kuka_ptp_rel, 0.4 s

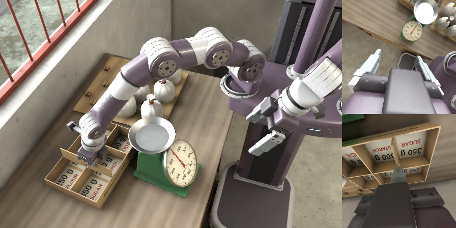R joints 46 54 16 64 -16 37 -118, 408 -606 905, -2 -23 -97, 99 -11 1, 2. L joints -36 11 -4 109 26 45 -57, 363 -115 1197, 10 -46 -88, -98 -22 0, 94. Torso joints 754. Base. Camera 921 -148 1862, -63 -21 -75, -31 95 -1

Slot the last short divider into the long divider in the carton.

R: PTP_REL {A1 0.55, A2 2.11, A3 -0.65, A4 -1.66, A5 1.95, A6 0.69, A7 -2.10}
R: GRIP(0.0)
L: PTP_REL {A1 0.05, A2 -0.05, A3 0.01, A4 0.06, A5 0.04, A6 0.00, A7 -0.07}
